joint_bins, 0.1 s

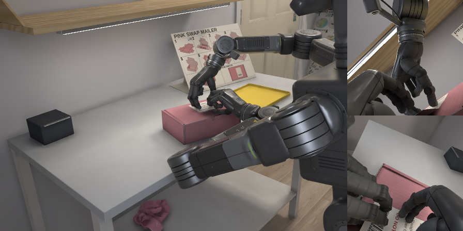R joints 108 34 -93 85 117 -58 -20, 550 -53 90, -15 7 -99, 37 93 1, 35, tips 15 22 124, 24 72 125, 7 72 125, -10 40 66, -21 39 60. L joints 68 10 -89 119 -41 -104 73, 498 -42 98, 86 5 -50, -50 4 -86, 16, tips 16 -30 124, 24 -61 125, 6 -62 125, -10 -40 66, -21 -39 60. Torso joints 168. Base. Camera -207 835 549, 66 -64 -39, -71 -70 -5

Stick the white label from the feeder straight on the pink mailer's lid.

128 128 128 128 128 128 128 101 128 128 128 128 128 128 128 128 128 128 128 128 128 128 128 124 128 130 130 125 128 125 47 128 128 128 128 128 128 128 128 128 128 128 128 128 128 128 128 128 128 128
